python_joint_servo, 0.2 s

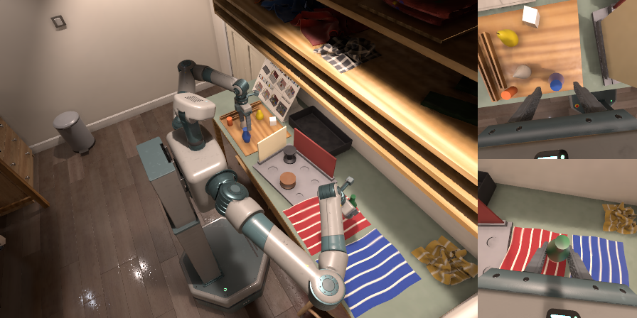R joints 66 79 -66 136 58 -75 60, 539 -400 172, 55 -1 -83, -2 -100 0, 47. L joints 103 71 -105 134 91 -85 61, 422 352 149, 0 0 -100, -2 -100 0, 83. Torso joints 649. Base. Camera -90 -838 1318, 23 62 -75, 88 -46 -11
right.servo_j([1.151, 1.382, -1.155, 2.366, 1.019, -1.309, 1.042])
right.gripper.move(0.047)
left.servo_j([1.801, 1.245, -1.825, 2.345, 1.597, -1.490, 1.065])
left.gripper.move(0.083)
torso.move(0.649)
base.move(0.000, 0.000, 0.000)

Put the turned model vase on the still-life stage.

right.servo_j([1.150, 1.383, -1.155, 2.366, 1.018, -1.308, 1.043])
right.gripper.move(0.041)
left.servo_j([1.685, 1.249, -1.881, 2.338, 1.450, -1.397, 1.071])
